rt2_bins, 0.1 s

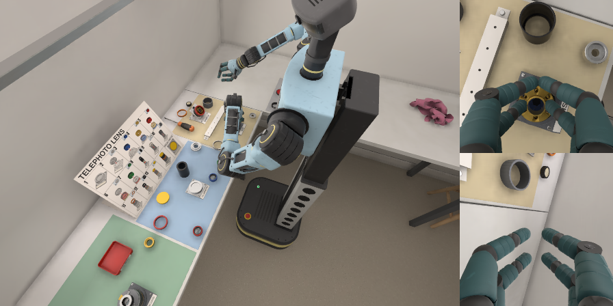R 500 -341 160, 74 8 -67, 64 24 73, 13, tips 19 -15 131, 19 14 131, -19 14 131, -19 -14 131. L 353 -156 55, 13 -40 -91, -95 -30 -1, 0, tips 19 10 128, 19 -6 127, -19 -19 131, -19 19 131. Base. Camera 70 616 937, 21 -52 -83, -93 -37 0

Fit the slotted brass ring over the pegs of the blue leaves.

0 128 128 128 128 128 128 226 128 128 128 128 128 128 128 128 128 128 128 128 129 127 128 128 128 128 255 128 128 128 128 128 128 128 128 128 128 128 128 128 128 128
